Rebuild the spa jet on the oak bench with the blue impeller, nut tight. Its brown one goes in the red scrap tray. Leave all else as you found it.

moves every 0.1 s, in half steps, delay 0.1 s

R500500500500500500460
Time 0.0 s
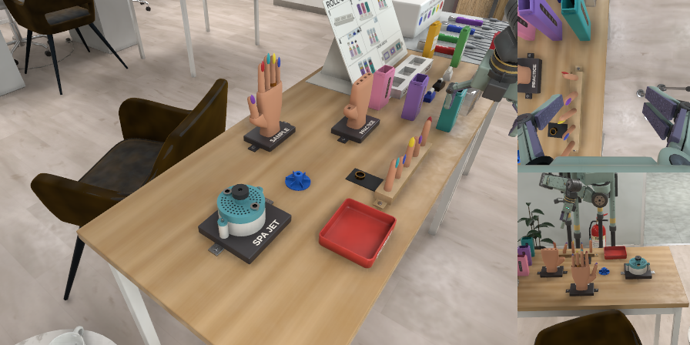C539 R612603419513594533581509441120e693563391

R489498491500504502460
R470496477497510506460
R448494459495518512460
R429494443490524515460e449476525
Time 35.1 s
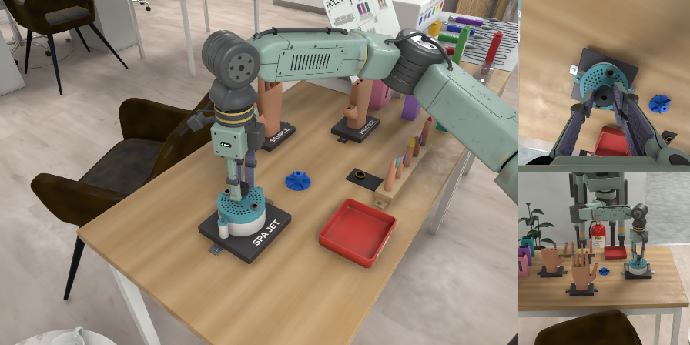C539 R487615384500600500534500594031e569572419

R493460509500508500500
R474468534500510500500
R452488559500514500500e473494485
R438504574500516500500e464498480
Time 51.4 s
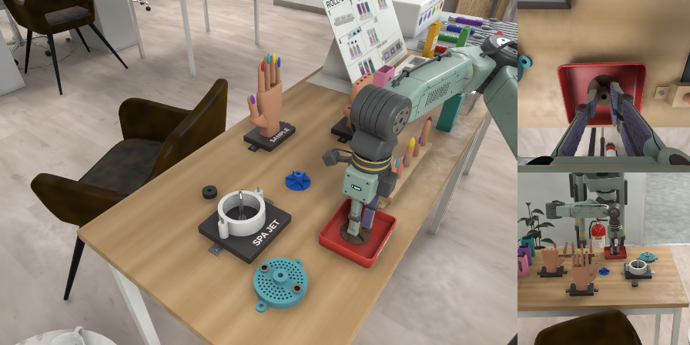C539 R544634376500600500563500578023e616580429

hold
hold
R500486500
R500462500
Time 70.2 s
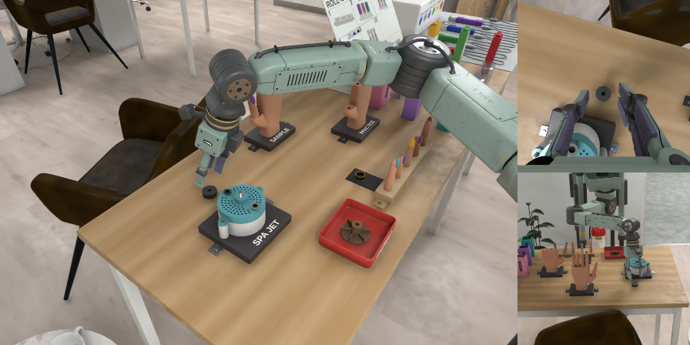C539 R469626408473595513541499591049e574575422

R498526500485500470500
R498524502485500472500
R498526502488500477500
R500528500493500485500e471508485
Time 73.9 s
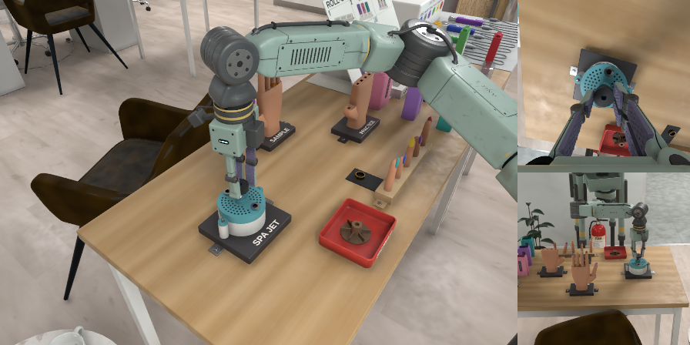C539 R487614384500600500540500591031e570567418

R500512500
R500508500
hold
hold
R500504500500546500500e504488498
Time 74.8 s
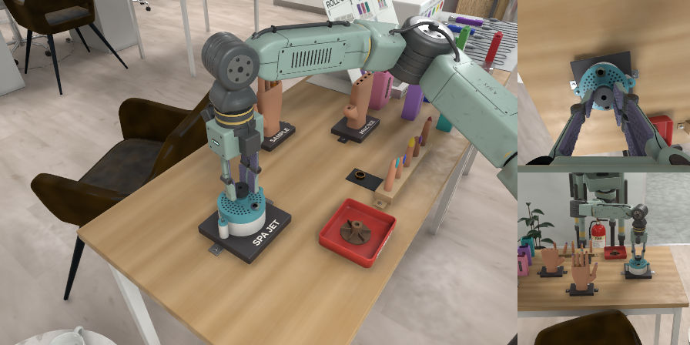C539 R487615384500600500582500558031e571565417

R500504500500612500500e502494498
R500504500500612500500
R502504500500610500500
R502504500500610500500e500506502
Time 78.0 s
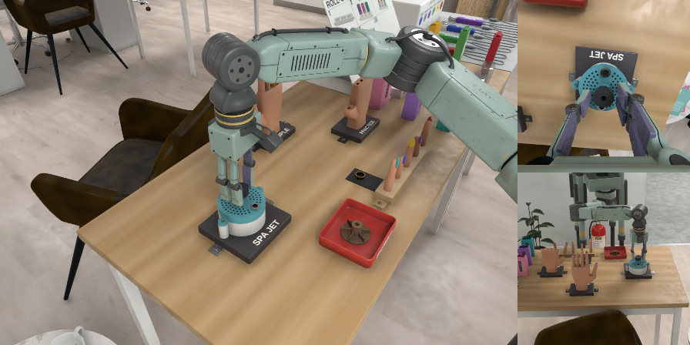C539 R487616384500600500454500411042e569571419

R500502500502390500500e500492498
R500500500500390500500e500482496
R500498500500388498500
R500500500500388500500e498510502
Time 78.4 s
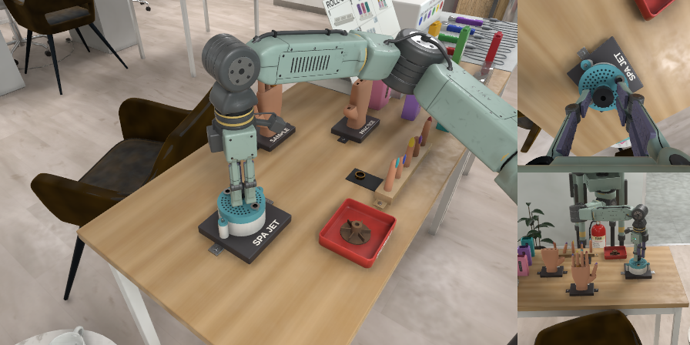C539 R487616384500600500535500406042e569571419

R500502502500390500500e504488498
R500500500500390500500e500492498
R500498500500390500500
R500500500500390500500e498510502
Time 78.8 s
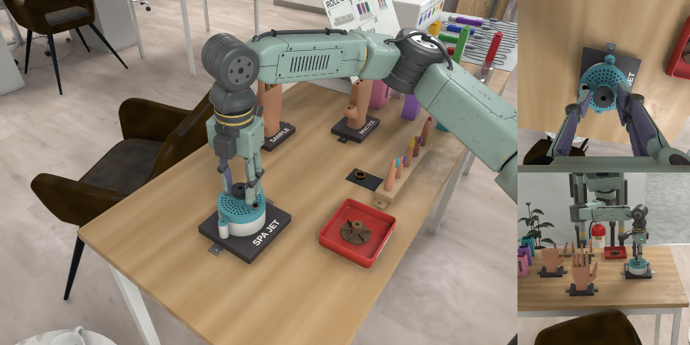C539 R487616384500600500593500464042e569572419

R500502500500392500500e504486498
R500500500500390500500e502490498
R500500500500388500500
R500500500500388500500e498502500
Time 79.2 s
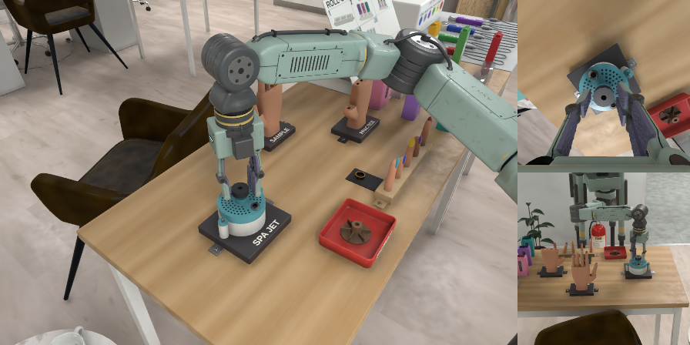C539 R487616384500600500590500544042e569572419

R500500500500398500460e504484498
R502498500500436500460
R500500500500488500460
R500502500500546500461e504488498
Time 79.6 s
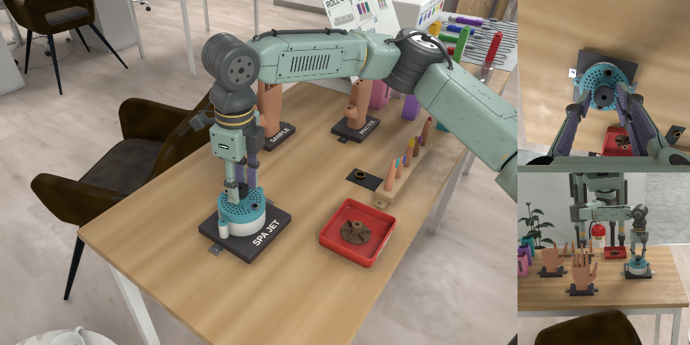C539 R487616384500600500542500591039e569572419

R500500500500590500500
R500500500500608500500e507474495
R500500500500610500500
R500502500500612500500e507476495
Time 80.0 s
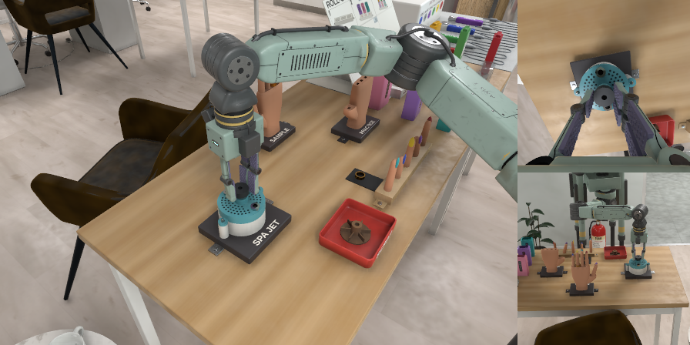C539 R487616384500600500582500557031e570568418

R502502500500610500500
R502502500500608500500e507472493
R502502500500610500500
R502502500500612500500e502498500
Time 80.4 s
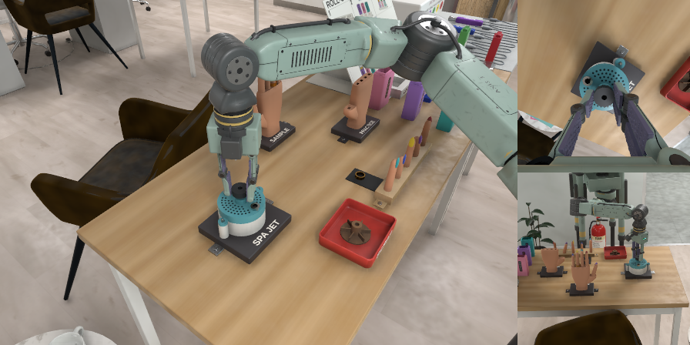C539 R487616384500600500597500477031e571563417

R502502500500612500500
R502502498500610500500e500500500
R502502498500608500500e500504502
R502502498500608500500
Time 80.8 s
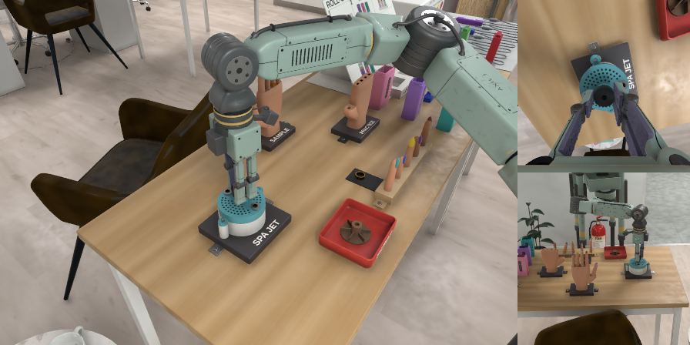C539 R487616384500600500547500412031e571562416

R502502498500612500500e500506502
R502502498500612500500
R502502496500610500500
R502502496500610500500e498506502
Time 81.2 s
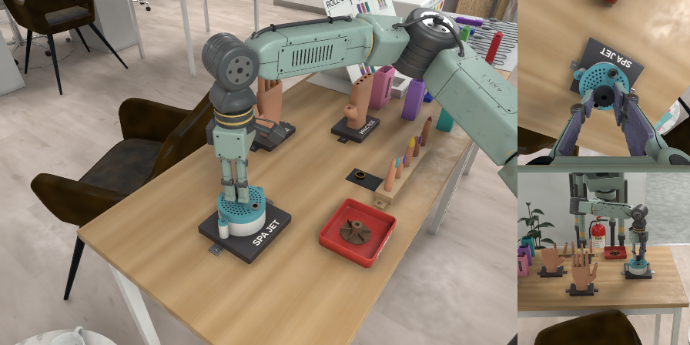C539 R487616385500600500468500405031e571562416

R502502496500610500500
R500502496500610500500e498502500
R500502496500610500500e498502500
R500502496500610500500
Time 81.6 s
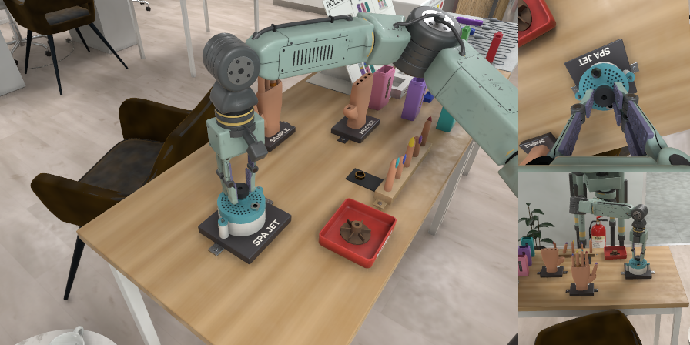C539 R487616385500600501408500460031e571562417

R500504496500604500500e498508502
R498504498500564500500
R498502498498522500500
hold
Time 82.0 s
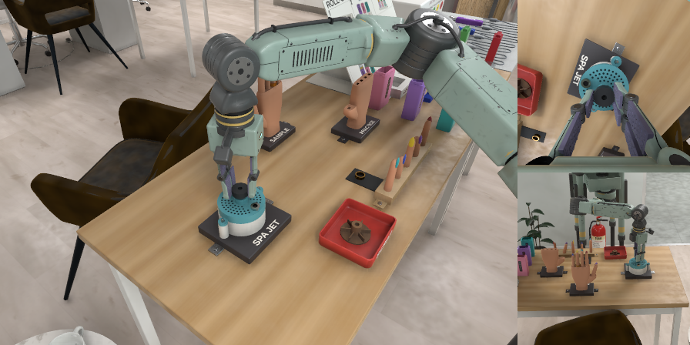C539 R487616385500600501404500527031e571563417

hold
R500500500500500500500
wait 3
R500500498500496500511
R500500498500486500500
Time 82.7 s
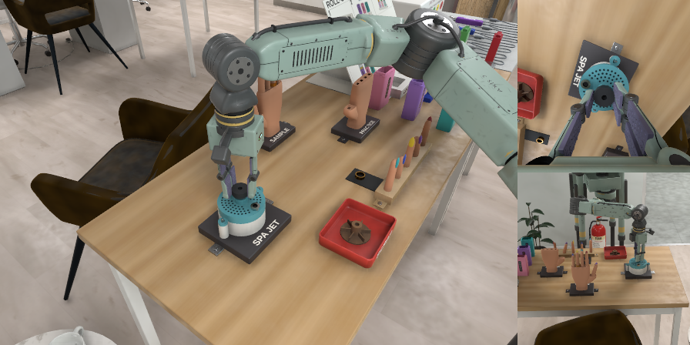C539 R487616385500600501405500530031e571563417

R500500498498450500500
R498500498500412500500e493522505
R498502500500394500500
R500502500500388500500e493524505
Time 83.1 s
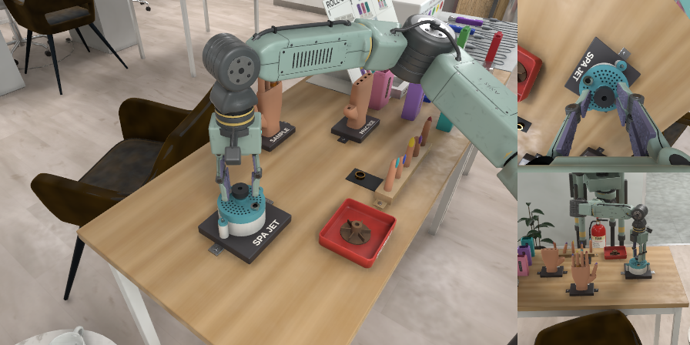C539 R487616384500600500400500494042e571566417

R500500500500388500500
R500500500500390500500e494520503
R500500500500390500500
R500500500500390500500e494518501
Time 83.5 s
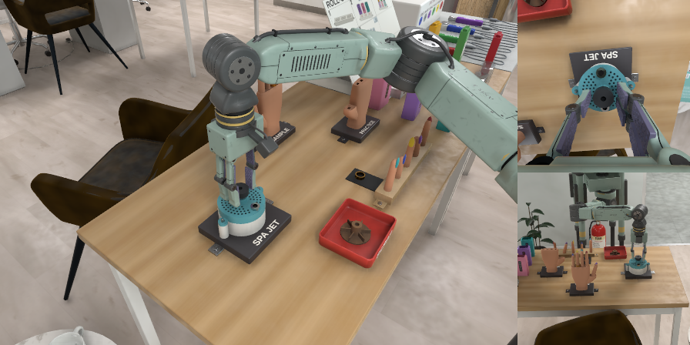C539 R487616384500600500438500422042e569571419

R500500500500392500500e498498498
R500500500502390500500e504488498
R500500500502390500500e500498500
R500500500500390498500
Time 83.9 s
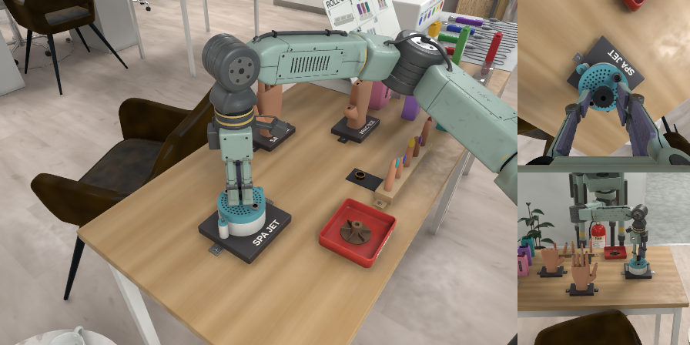C539 R487616384500600500515500401042e569572419

R500500500500392498500e500494498
R500500500500390500500e504486498
R502498500500390500500
R500502500500392500500e500516504
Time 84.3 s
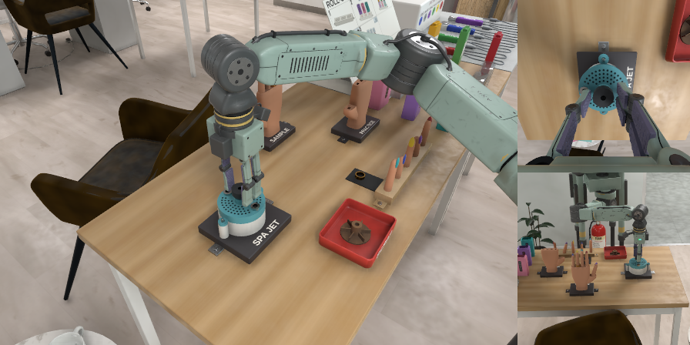C539 R487616384500600500584500446042e569572419

R498502500500388500500e502492498
R500500500500390500500e504488498
R502498500500390500500
R500500500500388500500e498510502
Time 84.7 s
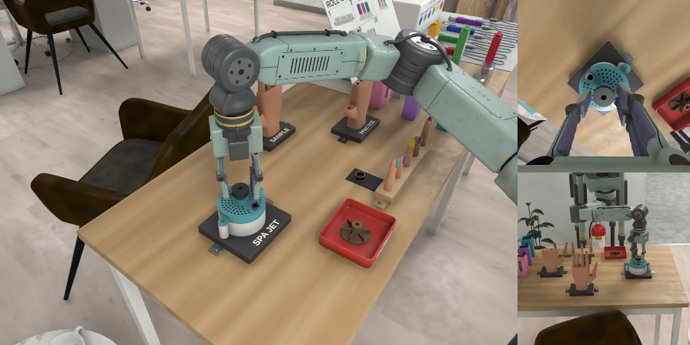C539 R487616384500600501597500524042e569572419

R498502500500390500500e502486498
R500500500500398500460e502488498
R502500500500436500460
R500500500500488500460
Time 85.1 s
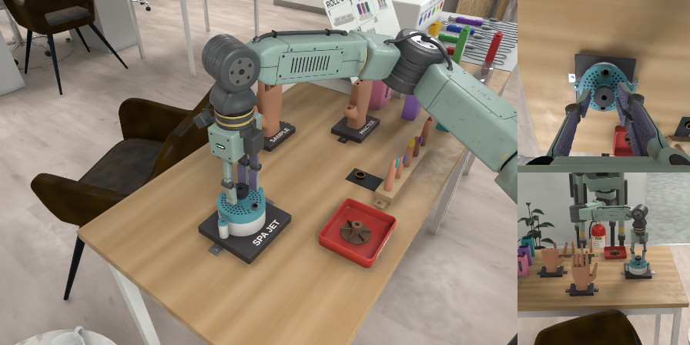C539 R487616384500600500549500587042e569572419

R500500500500546500463
R500500500500588500500e504480496
R500500500500608500500
R500500500500610500500e507474495
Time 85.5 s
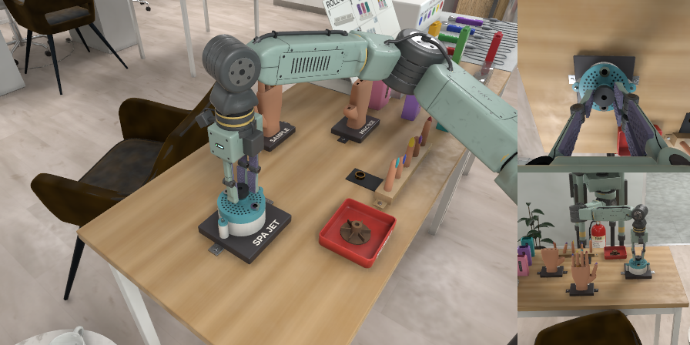C539 R487616384500600500569500572032e569571418

R500500502500612500500
R502500502500610500500e507474495
R502500500500610500500
R502500500500610500500e507470493
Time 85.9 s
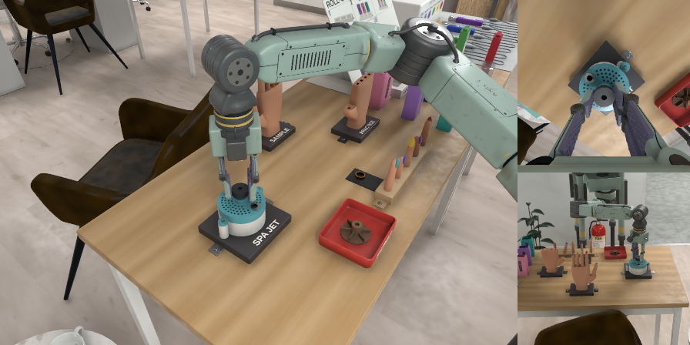C539 R487616384500600500600500498031e570566417

R504500500500612500500e504486496
R504500500500610500500
R504500500500610500500
R504500498500612500500e500506502
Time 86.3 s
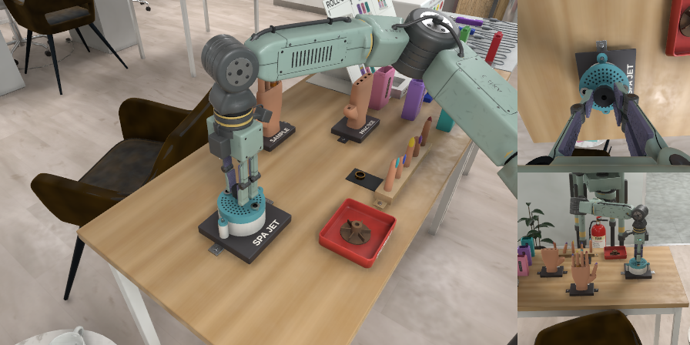C539 R487616384500600500566500425031e571562416

R504500498500610500500
R504500498500612498500
R504500498500610498500e498506502
R504500496500608500500
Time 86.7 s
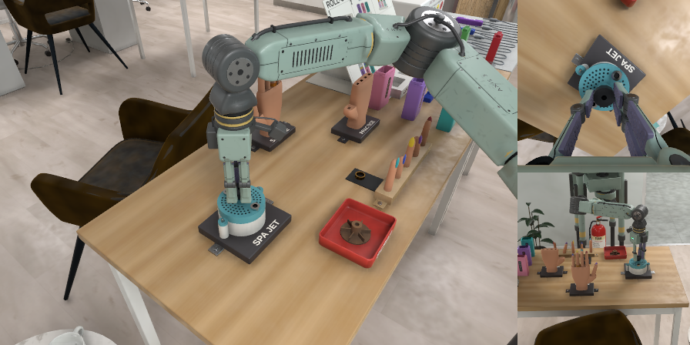C539 R487616385500600500487500401031e571561416

R504500496500610500500e500502502
R502500496498608500500
R502500496498610500500
R502502496498612500500e498508502
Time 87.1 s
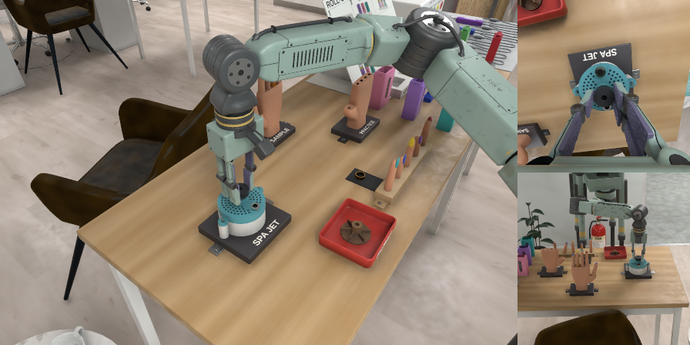C539 R487616385500600501419500442031e572562417

R502502496498612500500
R500502496498602500500
R500502496500564500500
hold
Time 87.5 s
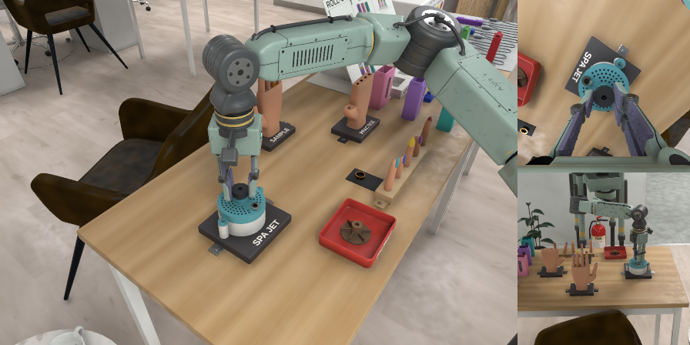C539 R487616385500600500402500520031e572561416

hold
hold
R500500500500500500500
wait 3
R500500498500496500511
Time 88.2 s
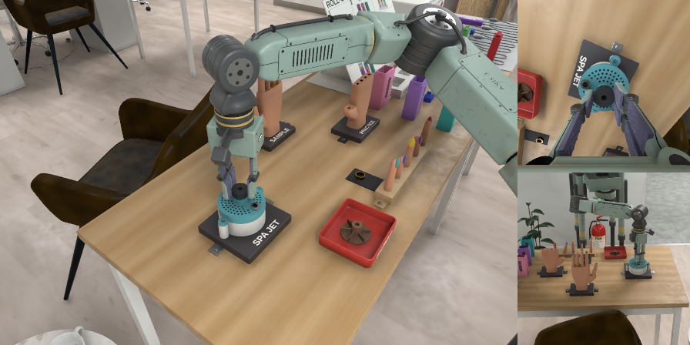C539 R487616385500600501405500530031e572561416

R500500496500486500500
R500498496498450500500
R500498500498412500500e495524508
R500502500500392500500
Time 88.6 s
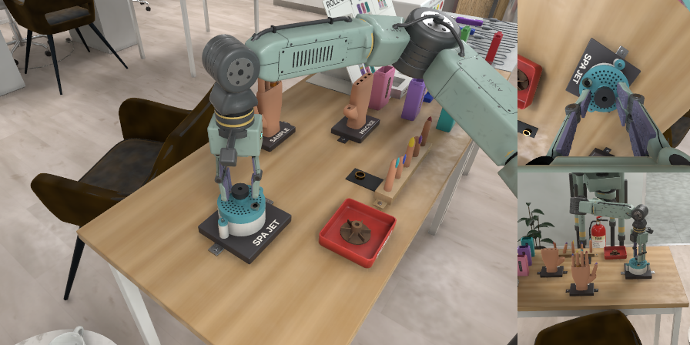C539 R487616384500600500400500503043e571562416

R498500500500392500500e493524505
R500500500500388500500
R500500500500390500500e495524506
R500502500500390500500
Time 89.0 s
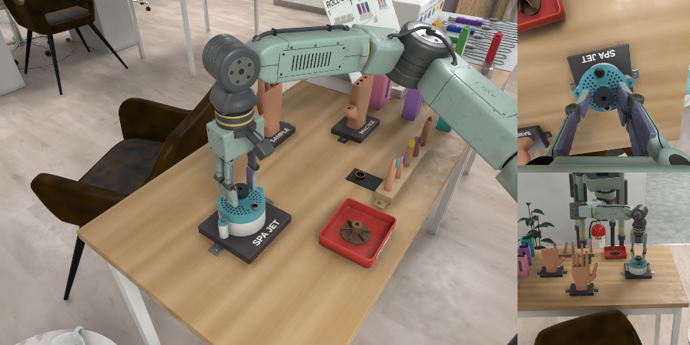C539 R487616384500600500429500429042e570568418

R500500500500388500500e492516501
R500500500500390500500
R500500500500388500500e494516501
R500502500500388500500e500492498
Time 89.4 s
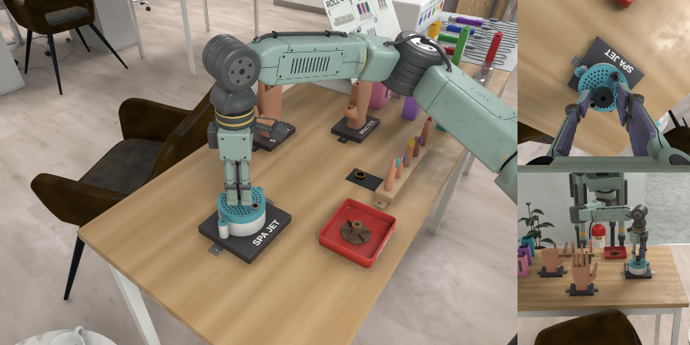C539 R487616384500600500506500400042e569573419

R500500500502392500500e504486498
R500498500502390500500
R500500500500388500500e498510502
R500502500500390498500e504488498
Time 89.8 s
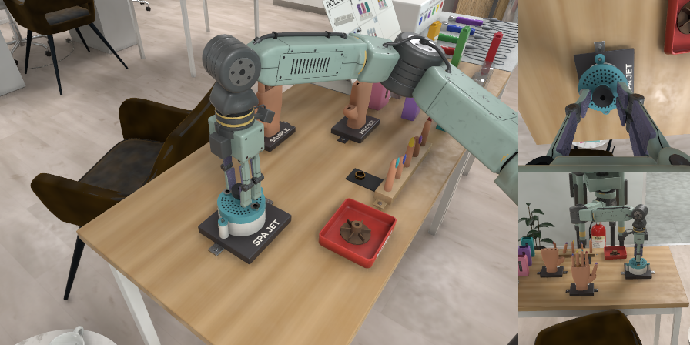C539 R487616384500600500577500437042e569573419

R500500500500390500500e502490498
R500498500500390500500
R500500500500390500500e498510502
R500500500500388500500e502488498
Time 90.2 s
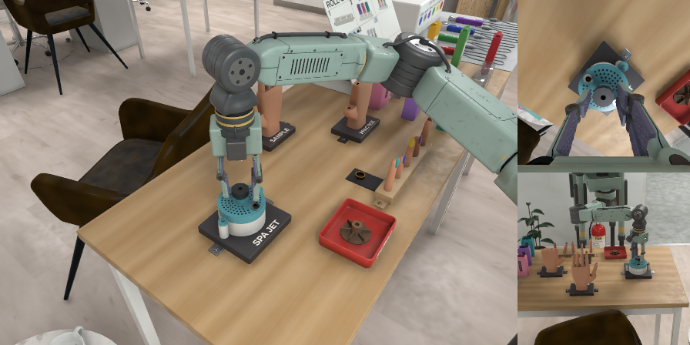C539 R487616384500600500599500514042e569573419

R500500500500388500500e500490498
R500500500500390500500
R500502500500396500460e496504500
R500500500500436500460
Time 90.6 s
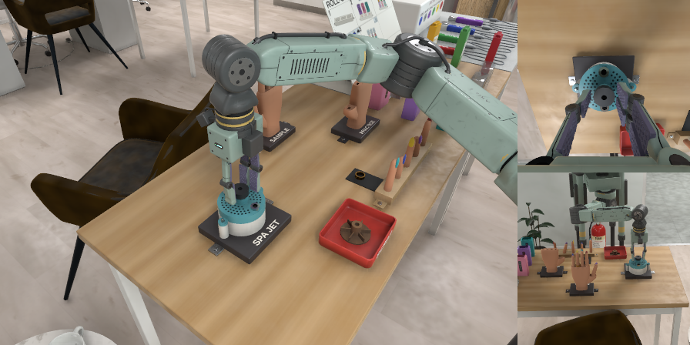C539 R487616384500600500556500583042e569574419

R502498500500490500460
R500500500500546500463e502488498
R500502500500590500500
R500502500500606500500e506478497
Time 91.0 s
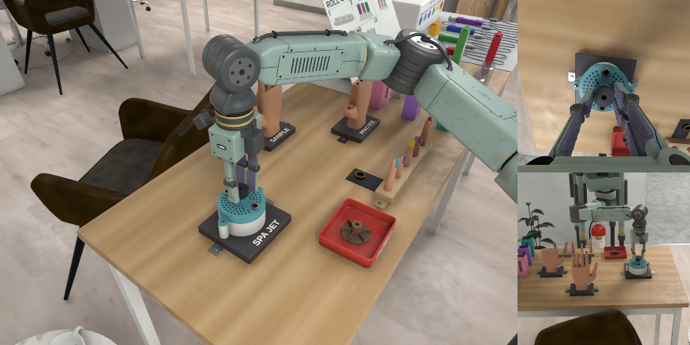C539 R487616384500600500561500579032e569572419

R500502500500610500500
R500502500500610500500e507474495
R500502500500612500500
R502502500500612500500e507474493
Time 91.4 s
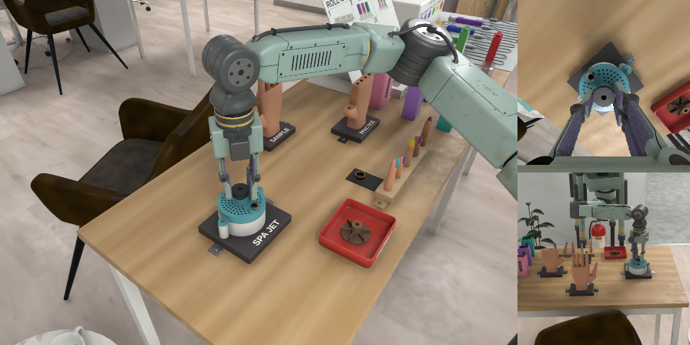C539 R487616384500600500600500508032e570567418

R502502500500612500500
R502502500500612500500
R502502500500610500500e502496500
R502502500500610500500
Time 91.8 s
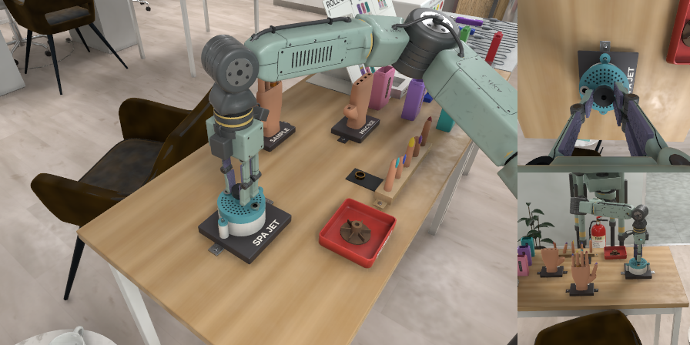C539 R487616384500600500573500431032e571562416

R504502498500610500500e502502502
R504502498500614500500
R502502498500610500500
R502502498500612500500e500506502
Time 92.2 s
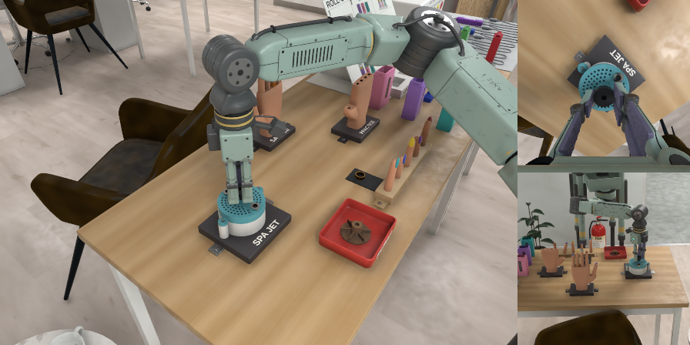C539 R487616384500600500499500400032e571562416

R502502498500612500500
R502502498498610500500
R502502496498608500500e500510504
R502502496500608500500
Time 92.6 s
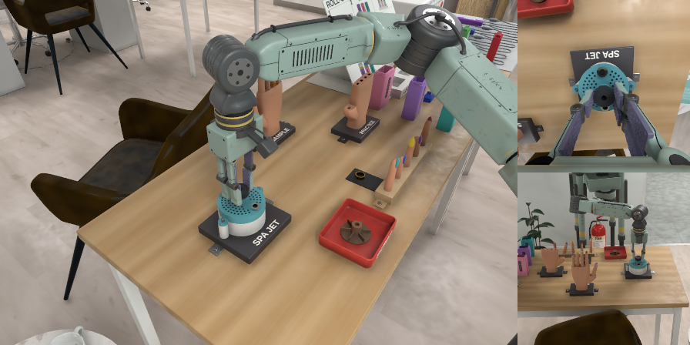C539 R487616385500600501425500434032e572561416

R502504496500612500500e500506502
R502504496498612500500
R500504498498604500500
R500504498498564500500
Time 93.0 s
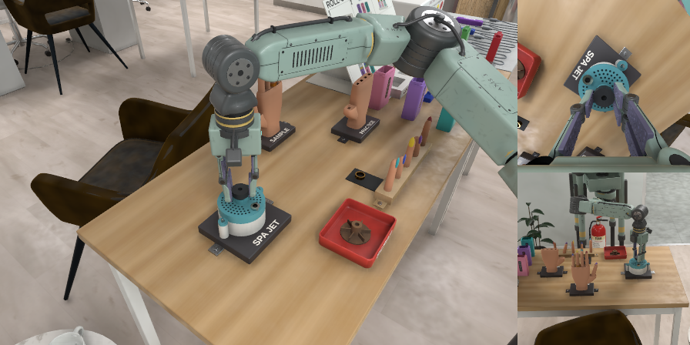C539 R487616385500600500401500511032e571562416

hold
R500504498500502500500
hold
R500500500500500500500
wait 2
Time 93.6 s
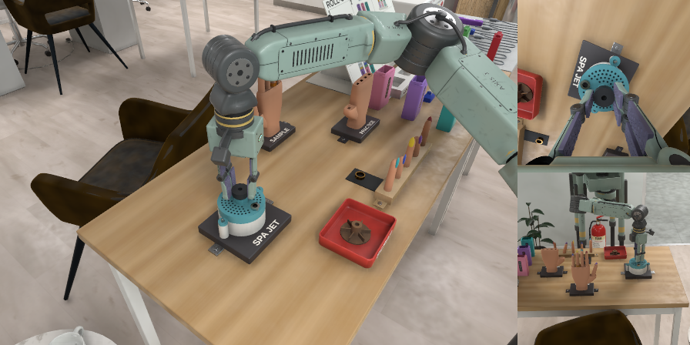C539 R487616385500600500405500530032e572560416

hold
R500500498500496500510
R500500498500486500500
R500502498500450500500
R500500500500412500500e495524508
R500500500500392500500
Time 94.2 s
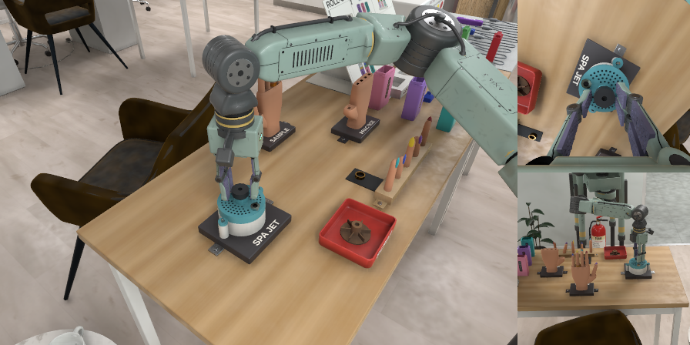C539 R487617384500600500401500513042e571562417

R500500500500388500500e493522505
R500502500500392498500
R500500500500392500500e494520503
R500500500500388500500
